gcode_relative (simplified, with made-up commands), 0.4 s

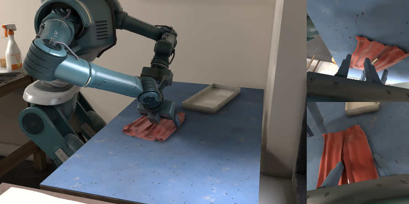R 379 -212 26, 18 68 -71, 97 -26 0, 77. L 310 -78 52, -15 -57 -81, 97 -24 -1, 34. Base. Camera 502 -1342 475, -13 94 -32, 99 15 1

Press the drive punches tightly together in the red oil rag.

T1 G91 G1 X2.5 Y-0.8 Z-6.4 A0.0 B0.0 C0.0 S68.2
